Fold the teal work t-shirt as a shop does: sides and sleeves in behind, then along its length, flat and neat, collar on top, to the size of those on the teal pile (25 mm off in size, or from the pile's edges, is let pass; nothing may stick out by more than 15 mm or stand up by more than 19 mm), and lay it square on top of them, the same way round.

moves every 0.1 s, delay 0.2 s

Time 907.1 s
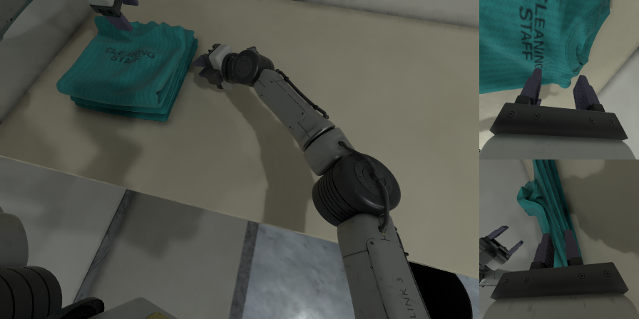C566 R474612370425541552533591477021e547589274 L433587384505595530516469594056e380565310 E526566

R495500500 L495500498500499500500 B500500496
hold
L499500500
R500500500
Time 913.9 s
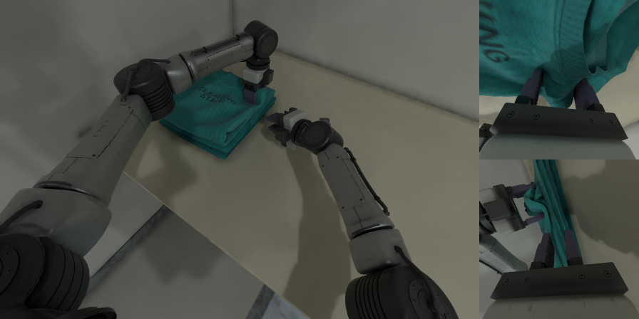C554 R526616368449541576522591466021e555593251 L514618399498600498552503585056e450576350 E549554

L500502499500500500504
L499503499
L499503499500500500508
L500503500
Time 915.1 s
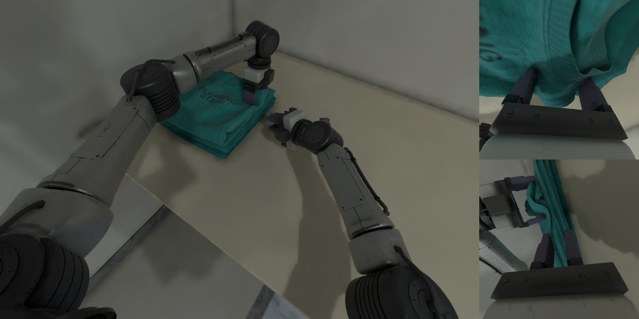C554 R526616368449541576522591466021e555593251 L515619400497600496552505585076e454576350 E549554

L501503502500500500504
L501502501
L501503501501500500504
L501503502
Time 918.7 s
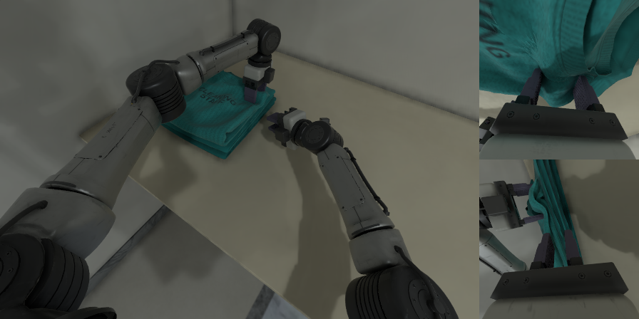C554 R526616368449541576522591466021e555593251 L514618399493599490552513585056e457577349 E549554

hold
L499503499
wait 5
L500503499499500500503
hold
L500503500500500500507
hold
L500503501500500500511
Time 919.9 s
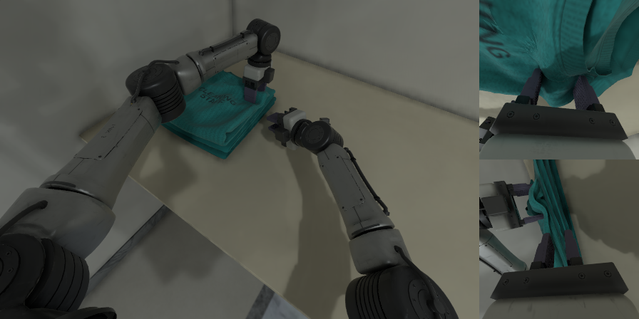C554 R526616368449540576522591466021e555593251 L514618399493599489552513585056e456577349 E549554

L501503501500500500500
L501503501501500500504
L501503501
L501503501500500500504
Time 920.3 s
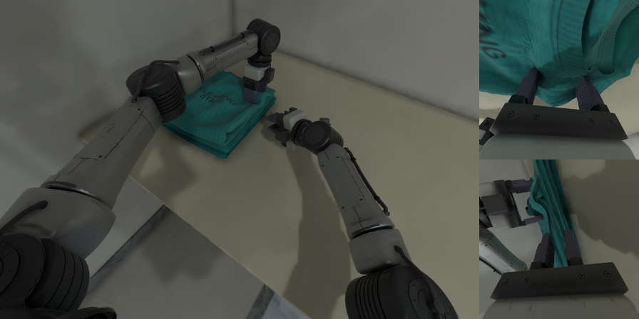C554 R526616368449541576522591466021e555593251 L514618400494599490552511585070e457577349 E549554

L501503502500500499500
L501503502501500499504
L501503501
L501503501500500500504
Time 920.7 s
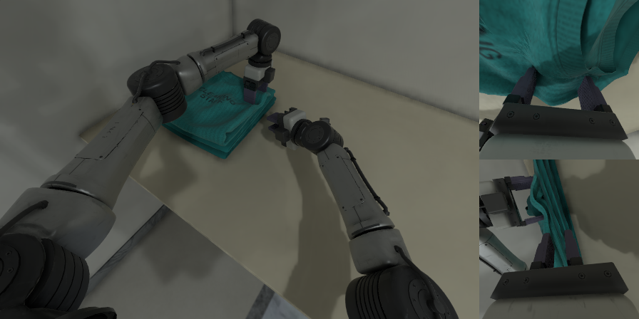C554 R526616368449541576522591466021e555593251 L515619401495600491552510585077e457577349 E549554

L501503502500500500500
L501503502501500500505
L501504502
L501503501501499500504
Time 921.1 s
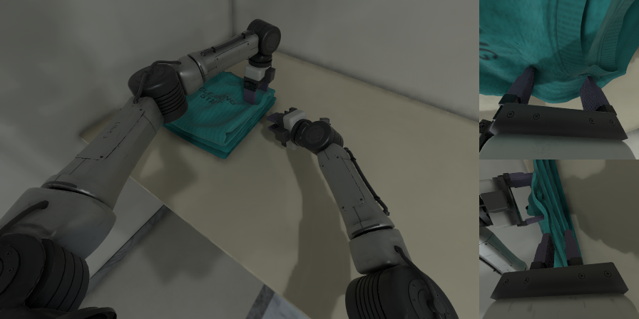C554 R526616368449541576522591466021e555593251 L515619401495600492552509585084e458577349 E549554

L501503501
L501503501500500499500
L501503502
L501503502501500500500
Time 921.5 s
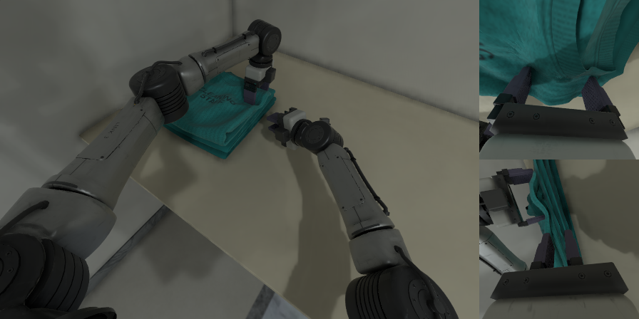C554 R526616368449541576522591466021e555593251 L516619402496600494552508585088e458577349 E549554

L501503501501500500500
hold
L500503500500500500497
L500503500500500500496
L500503500500500500509
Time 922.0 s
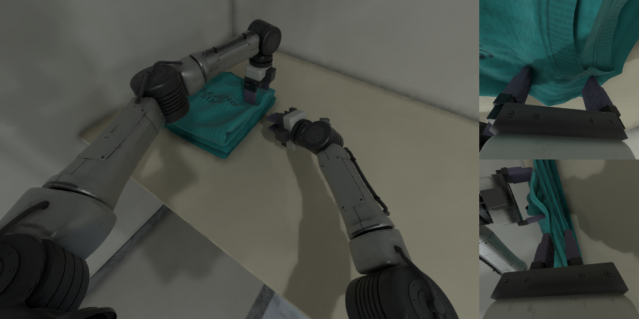C554 R526616368449541576522591466021e555593251 L516619403496600494552507585089e459577349 E549554

hold
hold
hold
hold
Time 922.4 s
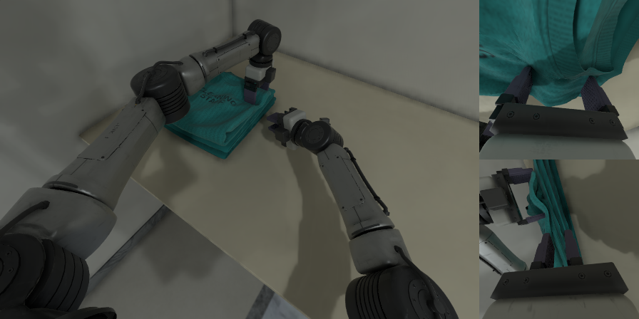C554 R526616368449541576522591466021e555593251 L516619403496600494552507585087e459577349 E549554

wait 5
L500503500500500500504
L501503501
L501503501501500500507
L501503502
L501503502
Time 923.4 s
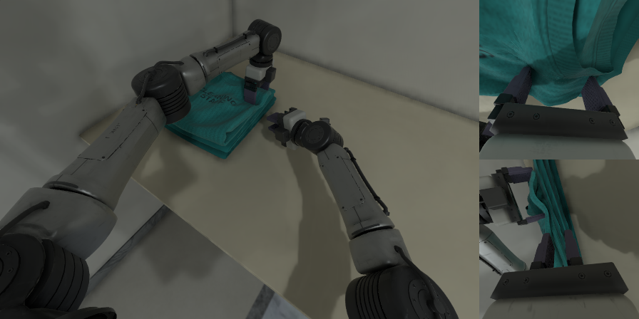C554 R526616368449541576522591466021e555593251 L516619403496600494552507585087e459577349 E549554

L502503502
L501503501500500499500
hold
hold
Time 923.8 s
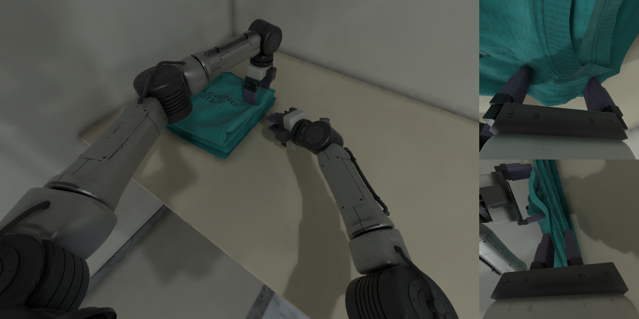C554 R526616368449541576522591466021e555593251 L516620404496600494552507585094e461577348 E549554

L501499501
L501495501
L501489501
L500484501501500500490
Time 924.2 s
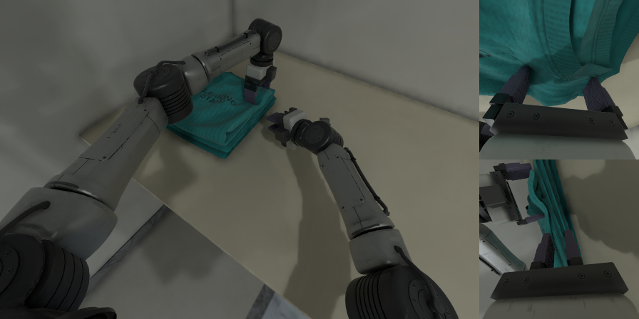C554 R526616368449541576522591466021e555593251 L517619404496600494552507585094e461577348 E549554

L499479501501500499492
L497477501501500499485
L496478502501500499500
L495482501502500499485
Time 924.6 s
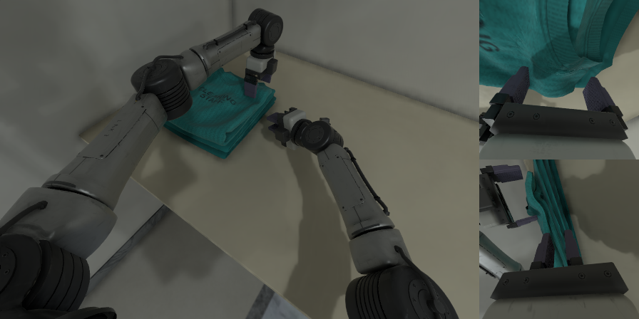C554 R526616368449541576522591466021e555593251 L516612404497600495552506585094e461574349 E549554

L496486501
L497490501
hold
hold
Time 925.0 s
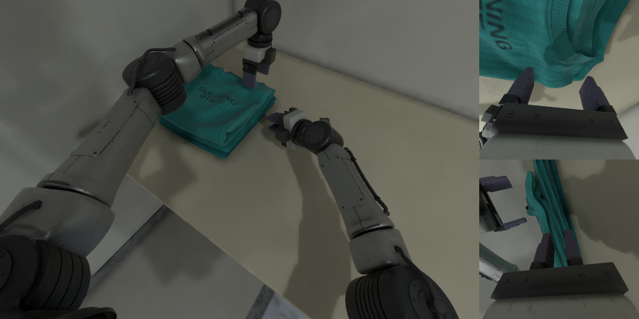C554 R526616368449541576522591466021e555593251 L515605405498600497552503585076e458571349 E549554

hold
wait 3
L499500497500500500492
L498500493500500500476
L497502489
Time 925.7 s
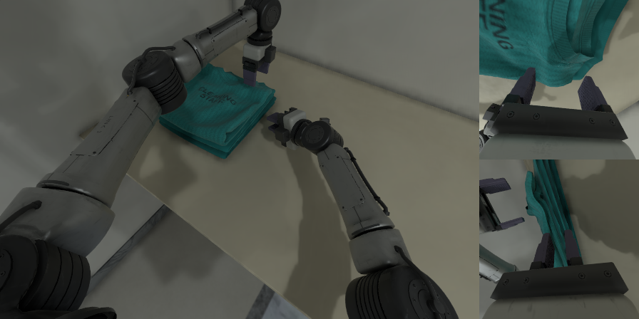C554 R526616368449541576522591466021e555593251 L515604405498600497552503585075e458570349 E549554

L497504486500500500460
L496506485500500500460
L497507485500500500460
L498509489500500500463
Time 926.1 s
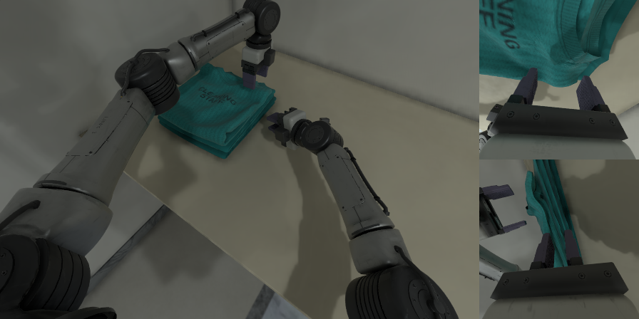C554 R526616368449541576522591466021e555593251 L514605401498600497552503585064e453572350 E549554

L500510492499500500470
L500512496
L501515497500500500487
L500517498500500500500e496503500
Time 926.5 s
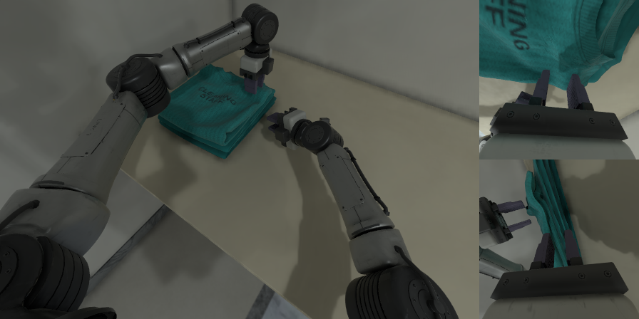C554 R526616368449541576522591466021e555593251 L513608396498600497552503585028e448575351 E549554

L500516498e497502500
L500512500e500505500
L500509500e500504500
L500506500500500500497e500503500
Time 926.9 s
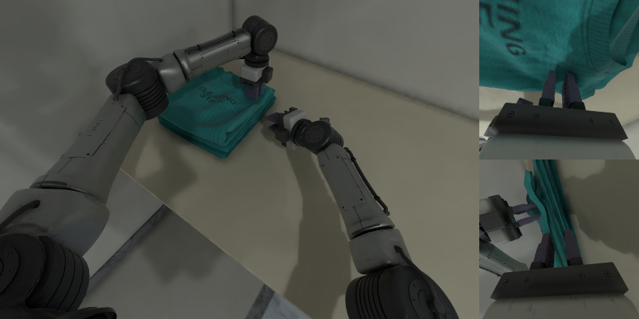C554 R526616368449541576522591466021e555592251 L513615395498600497552504585015e446576351 E549554

L500502500500500500508
hold
hold
hold
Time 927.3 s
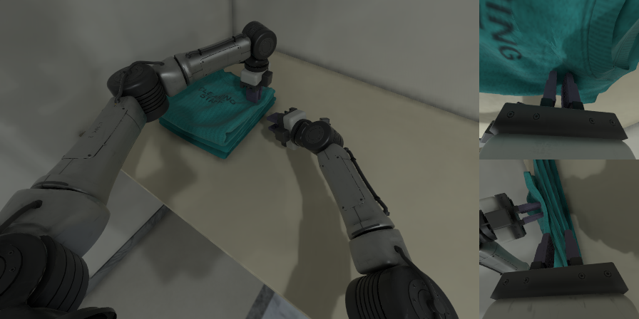C554 R526616368449541576522591466021e555593251 L513617395498600497552504585012e446578350 E549554

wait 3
L499502499
hold
L500503500
L500502500
hold
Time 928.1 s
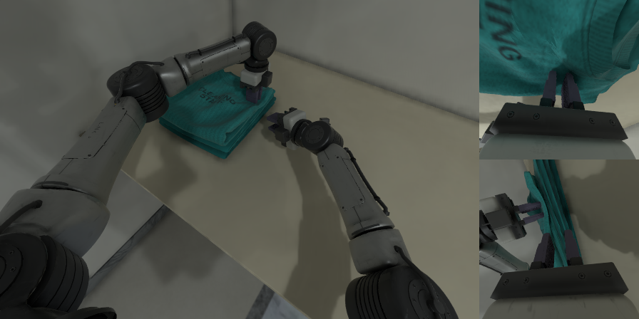C554 R526616368449541576522591466021e555593251 L513617395498600497552504585013e446578350 E549554

hold
L500502500500500500506
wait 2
L499502499
L499503499
hold
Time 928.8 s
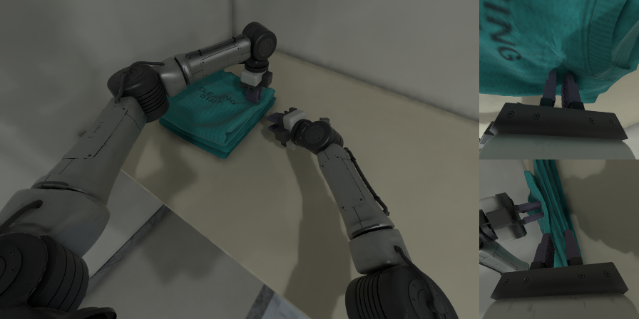C554 R526616368449541576522591466021e555593251 L513618395498600497552503585013e446578350 E549554

L500502501499500500506
L501502502
L502502502500500500507
L502502503
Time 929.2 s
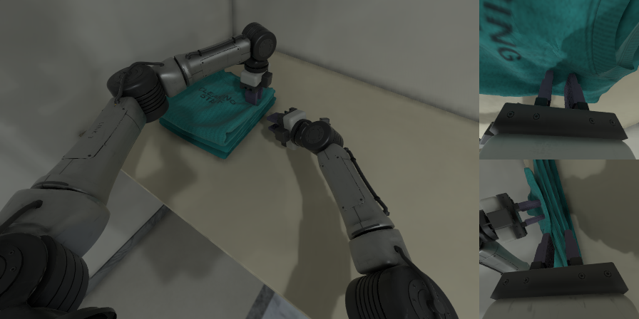C554 R526616368449541576522591466021e555593251 L513618395498600497552504585024e446578350 E549554

L502503503500500500507
L503503504
L503503504500500500506
L502503503
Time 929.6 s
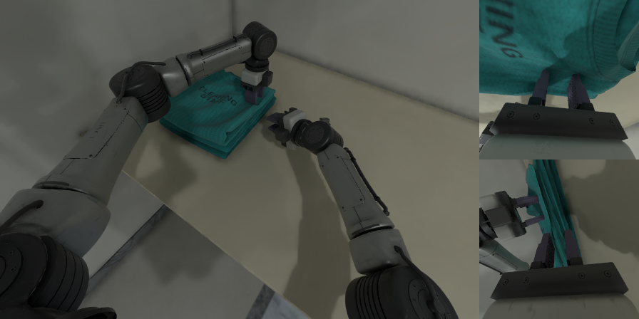C554 R526616368449541576522591466021e555593251 L513618396498600497552504585036e447578350 E549554

L502503503500500500507
L502503503
L502503504500500501507
L502503503
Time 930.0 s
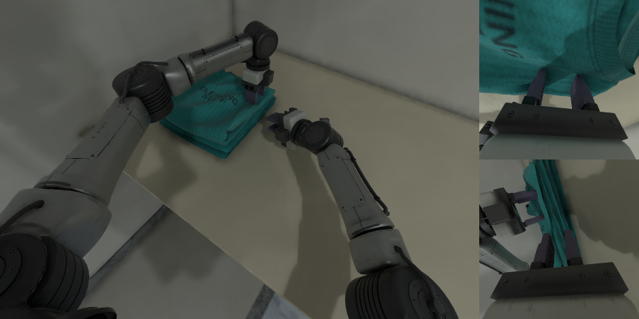C554 R526616368449541576522591466021e555593251 L514618397498600497552503586046e449578350 E549554

L502503503500500500507
L502504503
L502504503499500500506
L502503503
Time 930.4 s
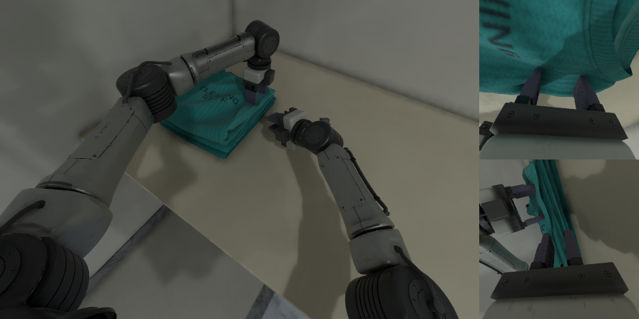C554 R526616368449541576522591466021e555593251 L515618398498600497551504586059e451578350 E549554

L502503503500501500507
L502503502
L502503502500500500506
L502503502
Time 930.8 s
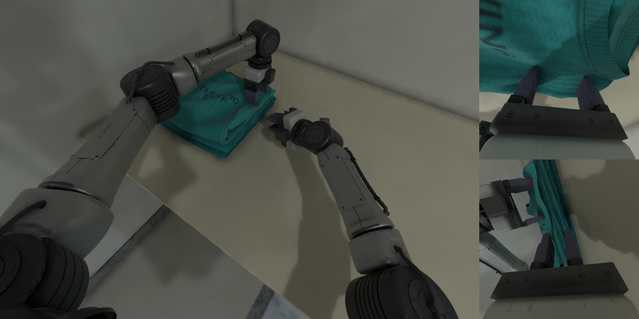C554 R526616368449541576522591466021e555593251 L516618400498600497552504586070e453578350 E549554

L502503502500500500507
L502503503
L502503502500500501506
L502503502
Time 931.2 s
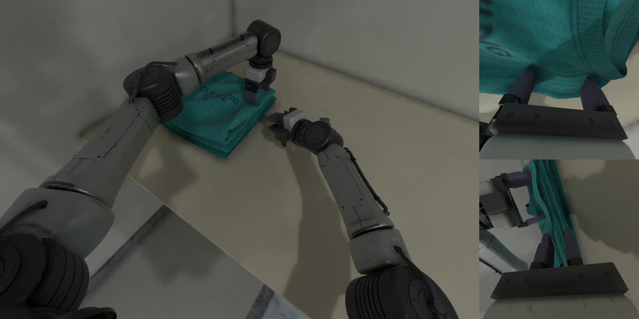C554 R526616368449541576522591466021e555593251 L516619401498600497552503586082e455578349 E549554

L502503502500500500506
L502503502
L502503502
L502503503
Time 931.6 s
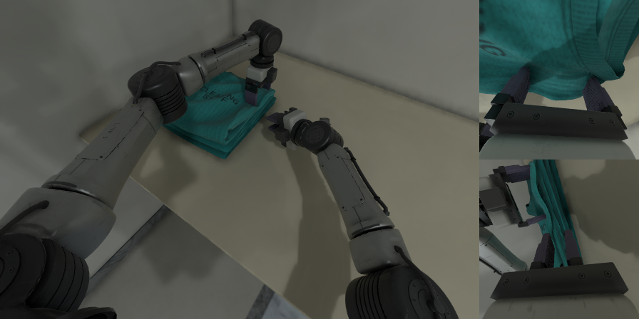C554 R526616368449541576522591466021e555593251 L517619402498600497552504586093e457577349 E549554

hold
L502503502
hold
hold
